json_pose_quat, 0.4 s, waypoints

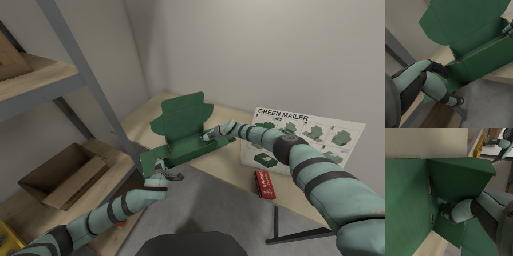R 648 -97 24, 71 26 -65, -46 88 -15, 0, tips 18 35 102, 18 45 105, 3 39 104. L 433 99 46, 32 -22 -92, -86 -47 -19, 59, tips 12 -3 104, 17 -75 105, 3 -75 105. Base. Head -3 39. Camera 130 -2 613, 71 -4 -71, -5 -100 1
{"right": {"position": [0.648, -0.097, 0.024], "rotation": [0.418, -0.247, 0.873, 0.033], "gripper": 0.000, "thumb": [0.018, 0.035, 0.102], "index": [0.018, 0.045, 0.105], "middle": [0.003, 0.039, 0.104]}, "left": {"position": [0.433, 0.099, 0.046], "rotation": [0.009, 0.834, -0.516, 0.196], "gripper": 0.059, "thumb": [0.012, -0.003, 0.104], "index": [0.017, -0.075, 0.105], "middle": [0.003, -0.075, 0.105]}, "base": [0.000, 0.000, 0.000], "head": [-0.049, 0.679]}

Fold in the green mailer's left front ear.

{"right": {"position": [0.647, -0.098, 0.018], "rotation": [0.434, -0.246, 0.866, 0.039], "thumb": [0.018, 0.066, 0.082], "index": [0.015, 0.020, 0.091], "middle": [0.005, 0.029, 0.097]}, "left": {"position": [0.481, 0.057, 0.046], "rotation": [0.040, 0.835, -0.533, 0.131], "gripper": 0.060, "thumb": [0.013, -0.002, 0.105], "index": [0.017, -0.076, 0.105], "middle": [0.003, -0.076, 0.105]}, "base": [0.000, 0.000, 0.001], "head": [-0.043, 0.678]}
